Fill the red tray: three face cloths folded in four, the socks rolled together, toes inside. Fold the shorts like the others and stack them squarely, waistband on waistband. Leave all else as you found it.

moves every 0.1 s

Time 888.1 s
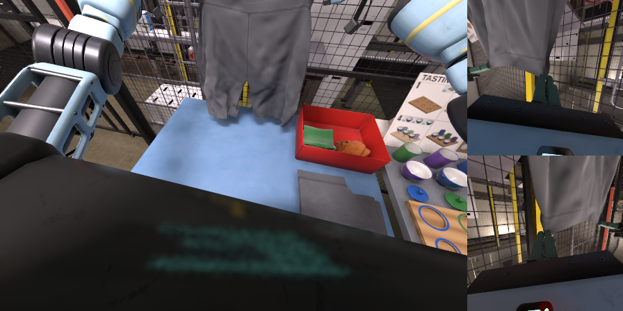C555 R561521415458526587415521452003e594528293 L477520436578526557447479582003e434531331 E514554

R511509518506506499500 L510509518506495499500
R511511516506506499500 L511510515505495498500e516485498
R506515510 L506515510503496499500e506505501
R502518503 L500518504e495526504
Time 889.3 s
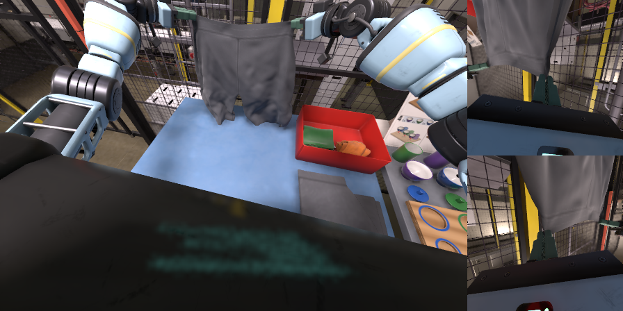C555 R551538413456526586415519451003e597538293 L467538433579526556448481583003e426547330 E514554

R480507483495496500500 L480507483495504503500
R480506483495496501500 L479505483495504502500
R479505483495496501500 L478505484495504502500
R480506483494496500500e504493497 L480506483495504502500
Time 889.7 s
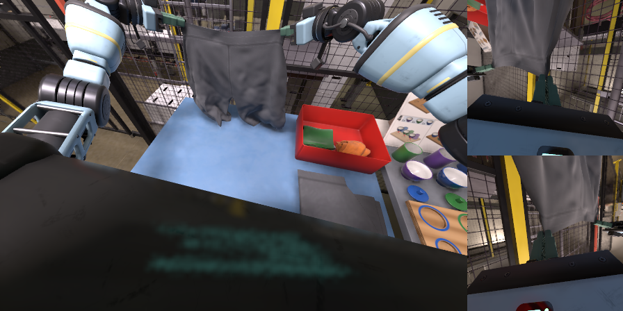C555 R541541405451533581418514445003e600537292 L458541426581533549453486587003e418550328 E514554

R485507481494497500500 L485507481495504502500
R491508478495497500500 L490509478496504502500
R493511476494496500500 L493510477496503503500
R493509476494496500500 L493509477495503503500
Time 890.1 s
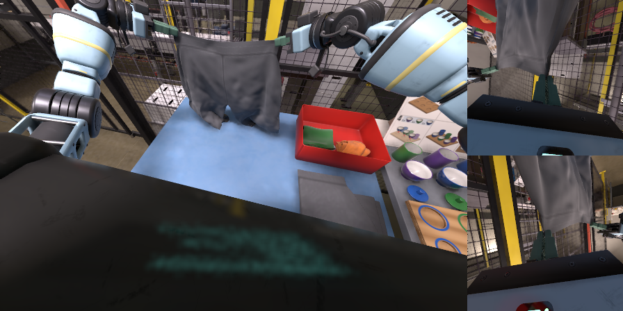C555 R537545396447539575421509440003e604535289 L453545417582539543458490590003e411556324 E514554

R492508477495497500500 L492508477495504502500
R492510477495497500500 L492510477495504502500
R492510477494496500500 L492510477495503503500
R494509479494497499500 L493508478496503503500
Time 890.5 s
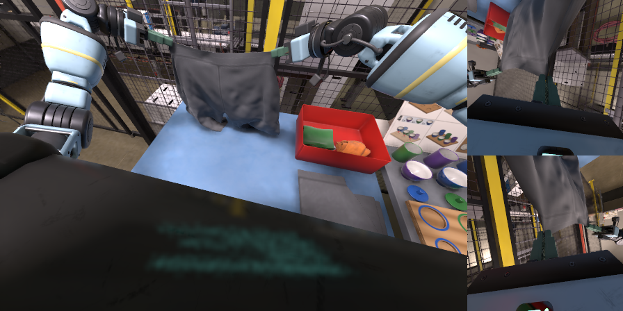C555 R533550386444545569424504436003e609535286 L450549407582546535462495593003e404561320 E514554

R496505487497498500500 L496505487
R499501495 L499502496499501500500
hold
hold
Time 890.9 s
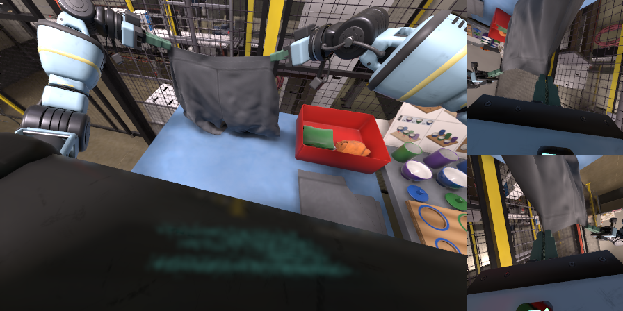C555 R533550384443546568424503435003e610536285 L449550405582547534464497593003e402562319 E514554

hold
hold
R499499500 L499499500
L499498500
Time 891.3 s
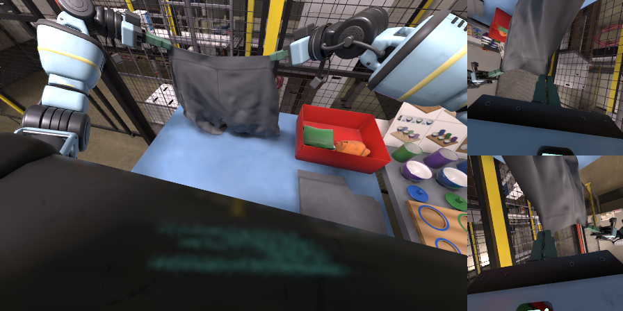C555 R533550384443546568424503435003e610535286 L449550405582547533464497593003e402562319 E514554

hold
hold
hold
hold
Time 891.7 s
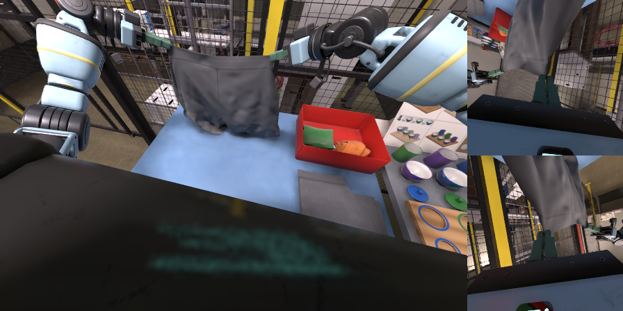C555 R533550384443546568424503435003e610535286 L449550405582547534464496593003e402562319 E514554

R500500500
hold
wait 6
R497508488498498499500 L497508488499502502500
R494516476497497497500 L494517476498503504500
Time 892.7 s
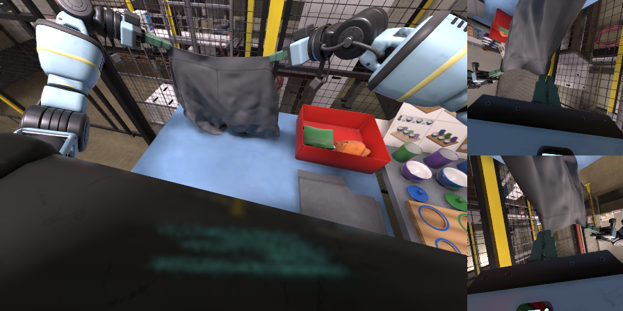C555 R532552382442548566425502434003e611536285 L449551403582548532465497594003e401563318 E514554

R493520471496496497500 L492520472497504504500
R493518472496496498500 L492519472497504504500
R494520473496496498500 L493519472498504504500
R494520473496496497500 L493520472498504504500
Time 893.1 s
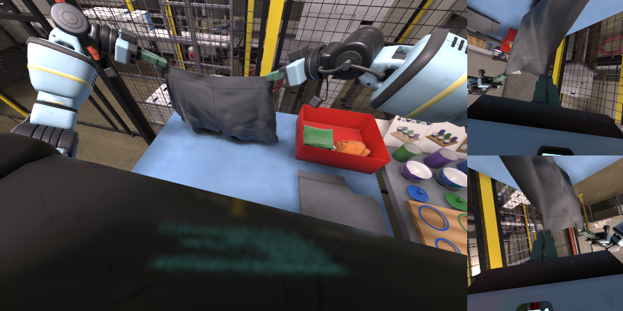C555 R529560370441553560429501429003e616538282 L446560390580554526470498595003e393569310 E514554

R493520472496496497500e508500494 L493520473497504503500e481507481
R493519472496496498500 L493520473497504503500
R494520474497496498500 L493521474498504504500
R494522476498496498500 L494521476499504503500
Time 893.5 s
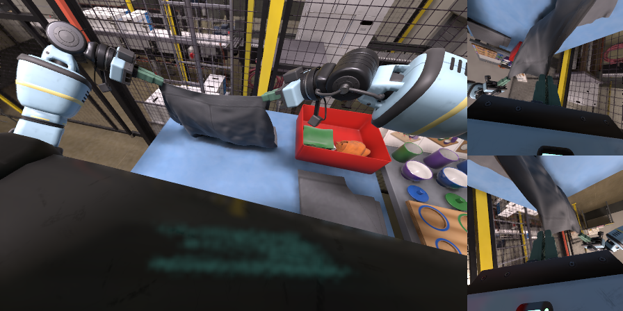C555 R526569358440559554433500425003e619539279 L443569378578559520476500597003e385573301 E514554

R494523477498496498500 L494522477500504502500
R495523477498496498500 L494523477500504503500
R494521477498496498500 L494522477499504503500
R494522477498496497500 L494522477499504503500
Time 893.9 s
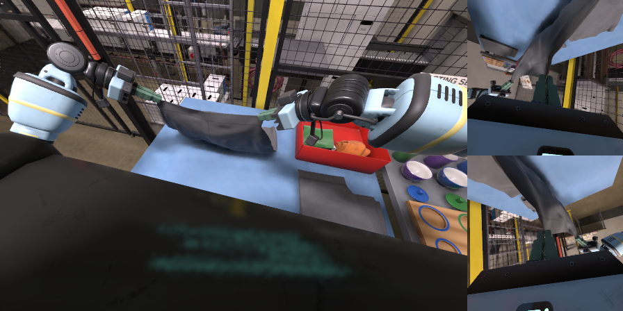C555 R523579347438562549438500422003e621543277 L440579368577562515482499598003e379576292 E514554

R494523477498496497500e502505497 L494522478499504503500
R494522477498496498500e502505497 L494522477499504503500
R495522477498497498500 L494523477499504502500
R495523477498497498500 L494523477500504502500
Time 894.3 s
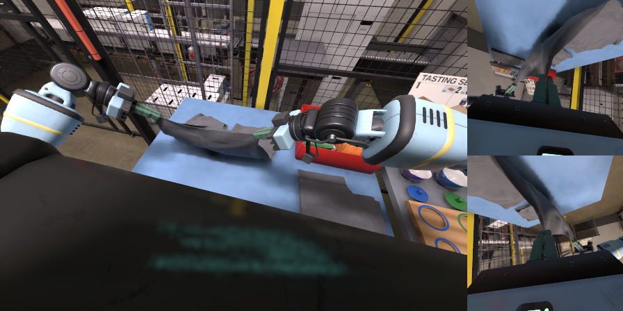C555 R521589338438566544442500418003e622546276 L438589358575566510487500599003e375577283 E514554

R495522478498496498500 L494522479500503503500
R495523479499497498500 L494523480500503503500
R495524480499497498500 L494524480500503502500
R495524480499497499500 L495524480499502502500
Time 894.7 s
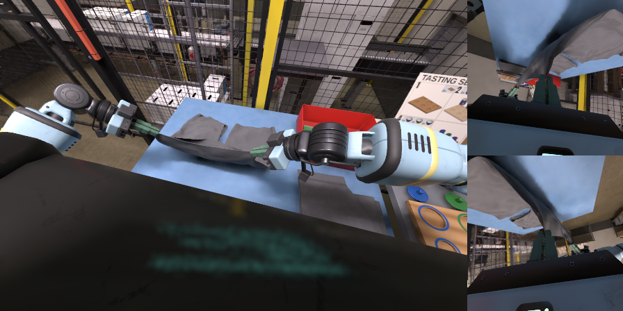C555 R519600328438568539446500416003e622552275 L435600349573568506492499600003e372579274 E514554

R495523481499497499500e500512498 L495523481499502502500
R495523480499497498500e499511499 L495523481500503502500
R495523480499497498500e498514498 L495524480500503502500
R495523480499497499500e498516496 L495524480500503502500
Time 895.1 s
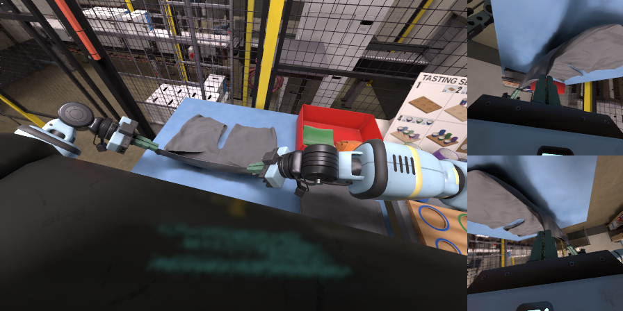C555 R516610319438570535450500413003e622558273 L433610340571570503496499600003e371582265 E514554

R495523480499498499500e498516496 L495524480500503502500
R496524480499498498500 L495523481500503502500
R496526481499497498500 L495526481500502502500
R496527483499497498500 L495528482500502503500
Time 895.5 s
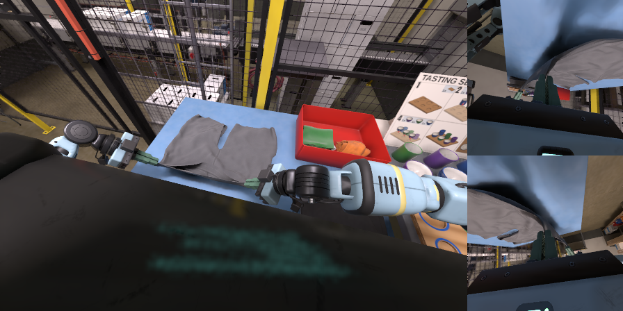C555 R514621311438572532454500411003e621566272 L431621332569572501500499600003e371585257 E514554

R496528483499498498500 L495529483499502503500
R496529483499498498500 L495528483499502503500
R496529483499498498500e494516497 L495529483500503502500
R496528483499498498500 L496529483500503502500
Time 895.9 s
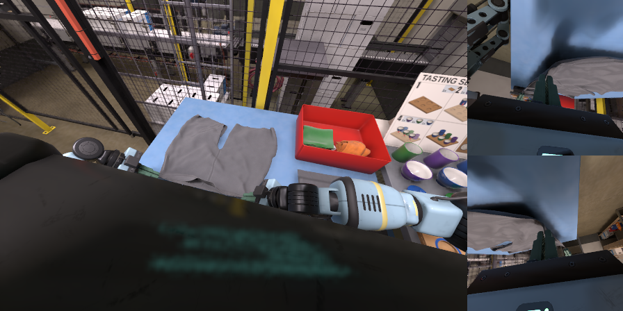C555 R512634303440574529457500410003e618574269 L429634324567574498504500600003e372587251 E514554

R496528482499498497500 L496529483500502503500
R496527483499498497500 L496526484500502503500
R498516490499498499500 L497516490
R499505497
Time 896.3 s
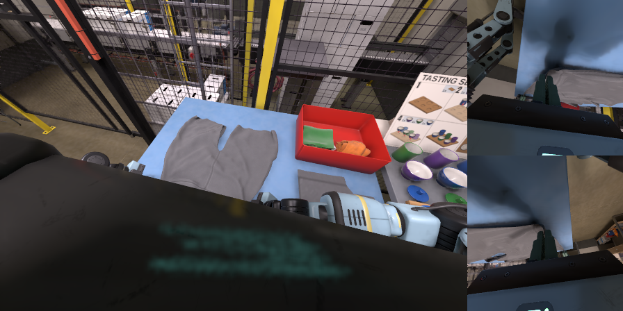C555 R511644297441576526459500409003e616581267 L428644318564576496507500600003e373589247 E514554

hold
hold
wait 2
R501500500 L500500500
R501503499 L499504499
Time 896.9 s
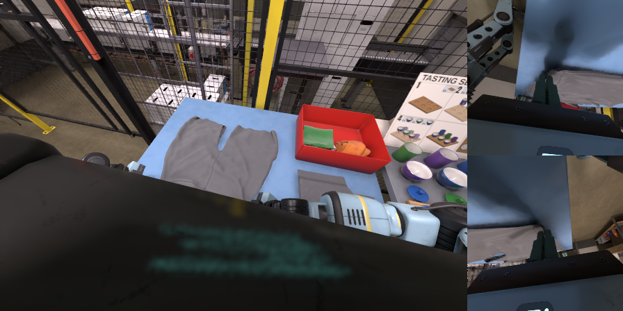C555 R511644297441576526460500408003e616581267 L428644318564576496507500600003e373589246 E514554

R501506499 L498508498
R501508498 L497509498
R502508498 L497508499500500500506
L498505500
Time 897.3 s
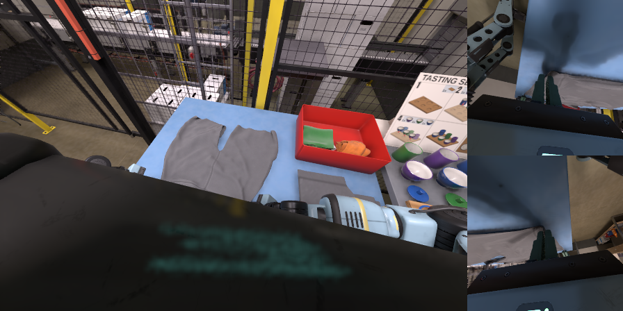C555 R511647296441576526460500408003e616583266 L427648317564576495507500600008e374590246 E514554

L499501500500500500508
R500500500
L499499500501501501500
L497496501504505503500
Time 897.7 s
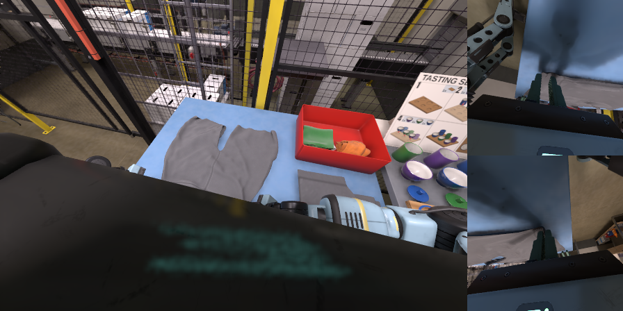C555 R511647296441576526460500408003e616583266 L426648317564577495508500600016e374590246 E514554

L495493501507509505504
L494492501508511506500
L494492501508512506500
L494492502509512507500
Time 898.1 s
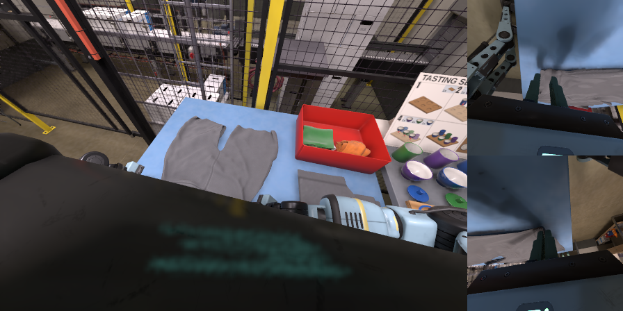C555 R511647296441576526460500408003e616583266 L424645318557582495524490597020e371586247 E514554

L495491502509512506504
L494491501508512506500
L494492501508512506500
L497495501507513505500
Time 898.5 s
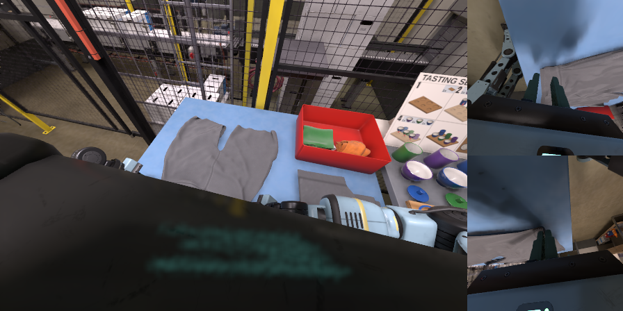C555 R511647296441576526460500408003e616583266 L421641318548588496543480588024e368581248 E514554

L500498501506514504503
L501499501506514503500
L502499501506515503500
L502499501506515504500
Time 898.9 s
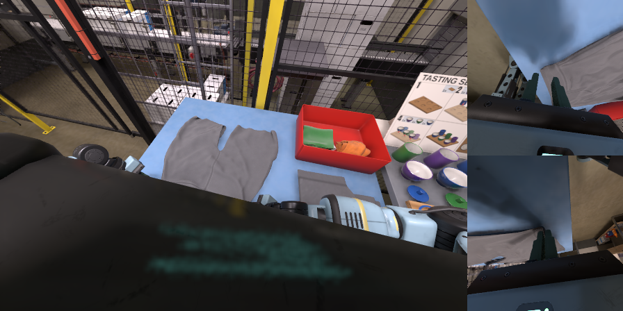C555 R511647296441576526460500408003e616583266 L421640319542591495562476575027e367579252 E514554

L501499501506515504503
L501499500506515503500
L501499501506514503500
L501499501506514503500
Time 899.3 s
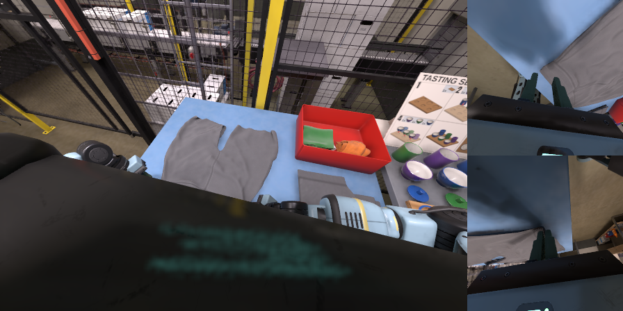C555 R511647296441576526460500408003e616583266 L422640319536593494578473556030e366577255 E514554

L501498501506515503504
L501499500505515504500
L502499500505515504500
L501499501506515503500
